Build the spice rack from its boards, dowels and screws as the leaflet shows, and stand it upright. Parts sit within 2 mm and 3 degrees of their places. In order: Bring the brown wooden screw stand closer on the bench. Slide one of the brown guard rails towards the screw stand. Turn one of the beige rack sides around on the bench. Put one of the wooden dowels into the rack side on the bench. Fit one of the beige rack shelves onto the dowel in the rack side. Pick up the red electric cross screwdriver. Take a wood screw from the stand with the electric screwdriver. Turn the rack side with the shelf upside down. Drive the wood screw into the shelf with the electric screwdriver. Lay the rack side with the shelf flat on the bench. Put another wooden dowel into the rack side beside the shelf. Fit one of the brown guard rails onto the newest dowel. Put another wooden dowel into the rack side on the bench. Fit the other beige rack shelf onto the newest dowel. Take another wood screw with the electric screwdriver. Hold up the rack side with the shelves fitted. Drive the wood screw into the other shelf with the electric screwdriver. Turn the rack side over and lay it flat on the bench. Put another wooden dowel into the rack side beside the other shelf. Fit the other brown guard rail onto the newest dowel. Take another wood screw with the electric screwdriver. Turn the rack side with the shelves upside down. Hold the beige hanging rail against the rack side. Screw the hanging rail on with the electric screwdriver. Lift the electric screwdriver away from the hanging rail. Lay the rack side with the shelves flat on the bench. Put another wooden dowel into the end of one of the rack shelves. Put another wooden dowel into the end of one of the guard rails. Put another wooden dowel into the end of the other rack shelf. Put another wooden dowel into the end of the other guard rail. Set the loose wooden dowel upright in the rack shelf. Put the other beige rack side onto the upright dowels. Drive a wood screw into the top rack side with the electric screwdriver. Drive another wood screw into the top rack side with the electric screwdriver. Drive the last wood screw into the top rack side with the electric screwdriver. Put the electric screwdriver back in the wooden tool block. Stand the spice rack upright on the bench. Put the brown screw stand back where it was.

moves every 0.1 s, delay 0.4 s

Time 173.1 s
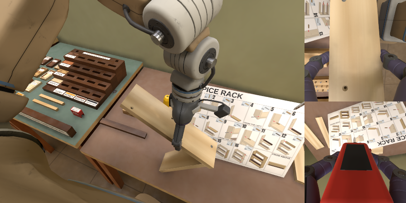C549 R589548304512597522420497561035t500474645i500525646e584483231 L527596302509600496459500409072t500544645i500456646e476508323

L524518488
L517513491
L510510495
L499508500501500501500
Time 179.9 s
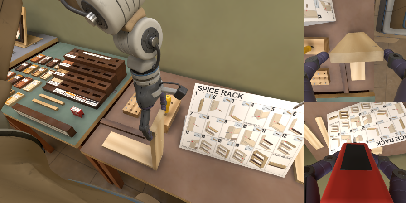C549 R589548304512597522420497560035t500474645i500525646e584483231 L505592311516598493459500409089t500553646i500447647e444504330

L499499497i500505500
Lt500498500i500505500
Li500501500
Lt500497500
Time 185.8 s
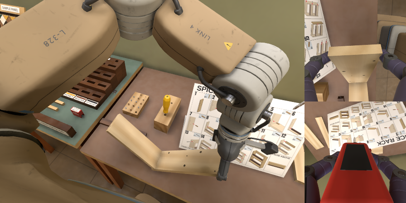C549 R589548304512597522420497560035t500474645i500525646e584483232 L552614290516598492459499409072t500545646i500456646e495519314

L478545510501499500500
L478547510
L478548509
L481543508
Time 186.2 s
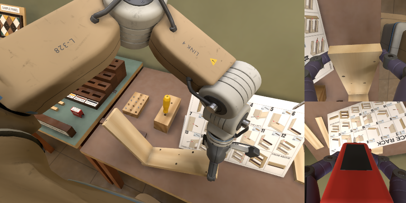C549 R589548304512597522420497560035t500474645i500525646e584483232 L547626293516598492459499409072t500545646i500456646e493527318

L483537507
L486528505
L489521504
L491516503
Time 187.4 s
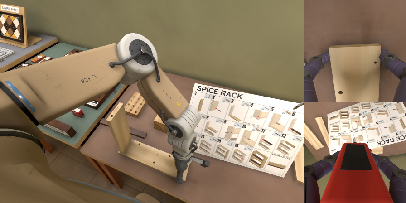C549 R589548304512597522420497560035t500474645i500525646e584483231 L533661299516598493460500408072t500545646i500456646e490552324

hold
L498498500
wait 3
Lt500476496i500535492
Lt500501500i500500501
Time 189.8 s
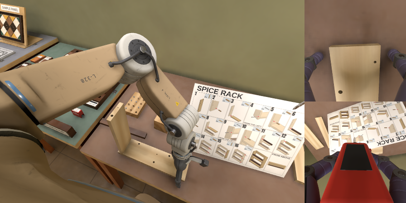C549 R589548304512597522420497560035t500474645i500525646e584483231 L533661299516598493460500408106t500562646i500439646e489550325

L465465533500484506500t500496500i500513500e469466514
L461468536500482507500t500494500i500512500
L460470537501481507500t500491500i500512500
L460471537501481507500t500491500i500512500
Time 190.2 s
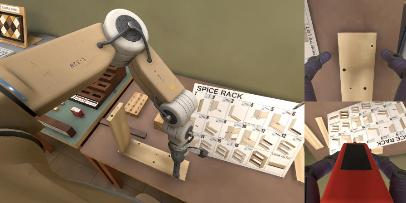C549 R589548304512597522420497560035t500474645i500525646e584483231 L526645304515599495467500406077t500549646i500455646e480536331

L460472538501481507500t500489500i500512500e461485508
L459477539501480508500t500488500i500512500e463491507
L459485540501480508500t500488500i500505500e466500507
L460504539502481507500t500488500i500505500e473513508
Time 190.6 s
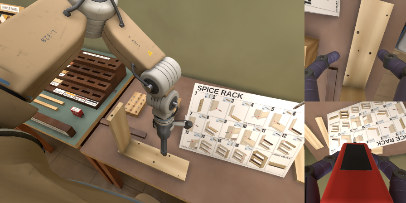C549 R589548304512597522420497560035t500474645i500525646e584483231 L510631320508600499493499400055t500542646i500470646e465523335

L463524535503482506500t500491500i500501500e481527509
L468534530504484505500t500491497i500516495e489534508
L472534525503487505500t500496500i500501500
L479528519503490504500t500489496i500515494
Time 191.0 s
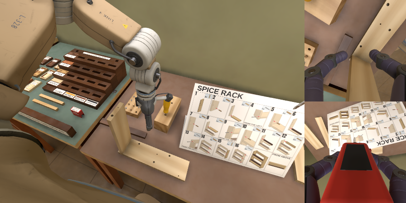C549 R589548304512597522420497561035t500474645i500525646e584483231 L493624338498600500522501403030t500528646i500481646e449523339

L486519513503494502500t500479491i500526486
L493509505502497501500t500500501i500495502
L498502500t500507504
hold
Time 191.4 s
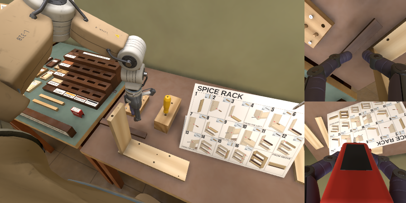C549 R589548304513597522420497560035t500474645i500525646e584483231 L480638350490599502543506410013t500518645i500488645e445535341

hold
hold
R500498498 L500498499
Li500499500 B501504497
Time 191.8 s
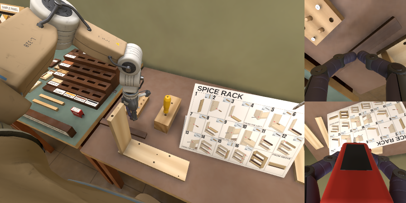C549 R589548304513597522420497560035t500474645i500525646e584483231 L477642353488599504547509412011t500515645i500488645e445537341

B504516489
B507532479
B510543472
B511546470
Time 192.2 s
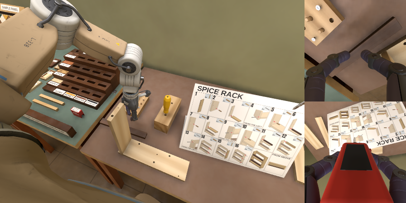C549 R589548304512597522420497560035t500474645i500525646e584483231 L477642353488599504546509412017t500517646i500484647e445537342

B509541474
B506529481
hold
hold
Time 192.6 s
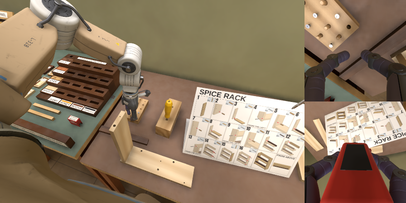C549 R589548304513597522420497560035t500474645i500525646e584484231 L477643354489599504547509412017t500517646i500483647e446537341

hold
hold
hold
hold
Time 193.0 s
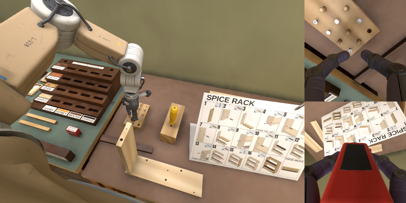C549 R590548303512597522420497561035t500474645i500525646e586483229 L478642352488599504546509412017t500517646i500483647e446537341

hold
hold
hold
hold
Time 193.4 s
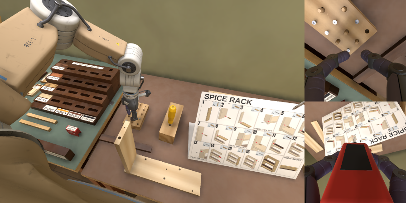C549 R589548304513597522420497560035t500474645i500525646e584483231 L477642353489599504546509412017t500517646i500483647e446537341

L500507499
L500515499
L500519499
L501517499
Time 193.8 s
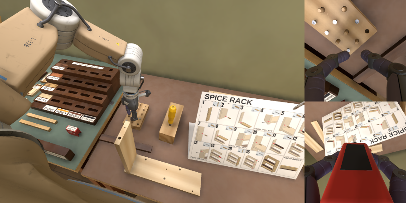C549 R589548304512597522420497560035t500474645i500525646e584483231 L477642353488599504546509412017t500517646i500483647e445537342

L501514499
L500510499
L500505499
L500501498
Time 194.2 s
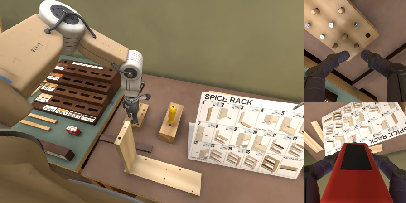C549 R589548304513597522420497560035t500474645i500525646e584483231 L477650353488599504546509412017t500517646i500483647e447542341

hold
hold
Lt500501500
hold
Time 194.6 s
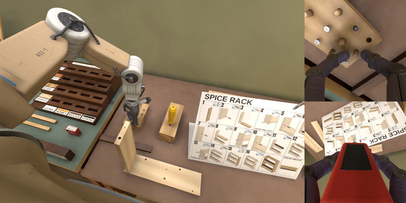C549 R589548304513597522420497560035t500474645i500525646e584483231 L478653353488599504546509412017t500517646i500483647e448545341

L501499498
Lt500501500
hold
hold
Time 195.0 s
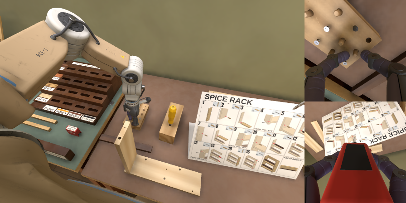C549 R589548304513597522420497560035t500474645i500525646e584483231 L478653353488599504546509412017t500517646i500483647e448545341

Lt500496500i500505500
L499498499
Lt500496500i500505500
Lt500496500i500505500
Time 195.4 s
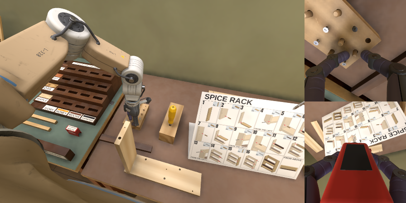C549 R589548304513597522420497560035t500474645i500525646e584483231 L478653353489599504546509412017t500517646i500483647e448545341

Lt500496500i500505500
Lt500496500i500505500
Lt500499500i500502499
Lt500497498i500507497
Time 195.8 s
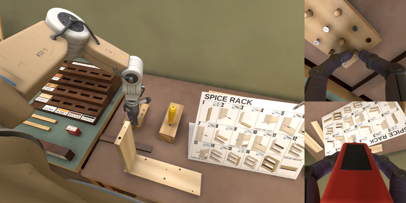C549 R589548304513597522420497560035t500474645i500525646e584483231 L478653353489599504546509412008t500513646i500488647e448545341

Lt500494497i500510495
hold
hold
Lt500494498
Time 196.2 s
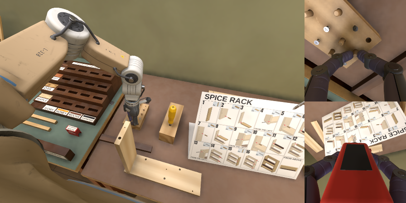C549 R589548304513597522420497560035t500474645i500525646e584483231 L478653353488599504546509412005t500511646i500490647e448545341

hold
hold
hold
hold
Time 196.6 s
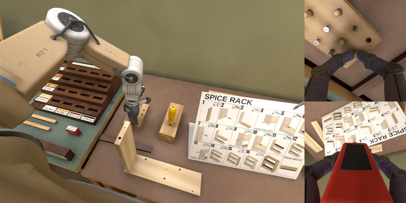C549 R589548304513597522420497560035t500474645i500525646e584483231 L478653353488599504546509412003t500511646i500491646e448545341

hold
hold
hold
hold
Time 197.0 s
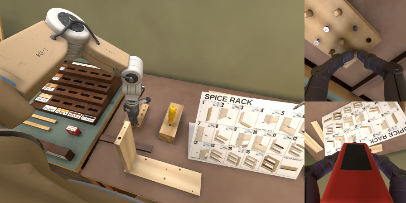C549 R589548304513597522420497560035t500474645i500525646e584483231 L478653353488599504546509412003t500511646i500491646e448545341

hold
hold
hold
hold
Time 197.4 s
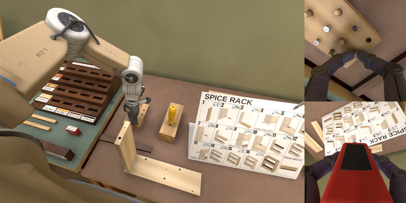C549 R589548304513597522420497560035t500474645i500525646e584483231 L478653353488599504546509412003t500511646i500491646e448545341

hold
L500495498
L500491498
L500489499
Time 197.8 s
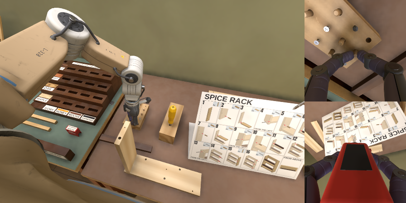C549 R589548304513597522420497560035t500474645i500525646e584483231 L478653353488599504546509412003t500511646i500491646e448545341

L500487499
L500482499
L501477497
L506476493
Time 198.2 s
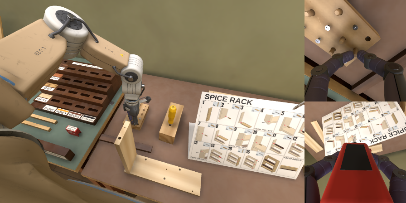C549 R589548304513597522420497560035t500474645i500525646e584483231 L478651353489599504546509412003t500511646i500491646e447543342

L513477487499500499500
L523478478499500498500
L531477471499500498500
L537474466499500497500
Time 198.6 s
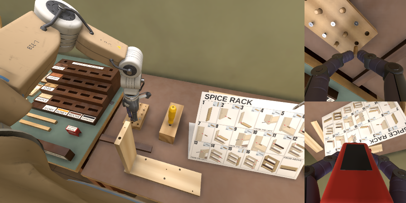C549 R589548304513597522420497560035t500474645i500525646e584483231 L479642352489599504546509412003t500511646i500491646e446537341

L540472463499500496500
L539472462498500496500
L539474461498500497500e530486491
L531487458e533494490
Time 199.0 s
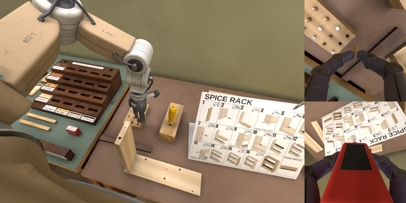C549 R589548304513597522420497560035t500474645i500525646e584483231 L491633341493600503547506412003t500511646i500491646e452532340

L519504458e531504491
L498526466500500502500
L481541475501500504500
L474545480501500504500
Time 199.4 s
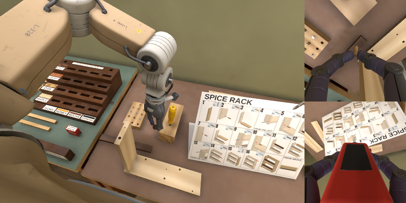C549 R589548304513597522420497561035t500474645i500525646e584483231 L506624325497600501547503412003t500511646i500491646e464527337

L474543483501500504500
L480533486501500503500
L487522490501500502500
L493511495
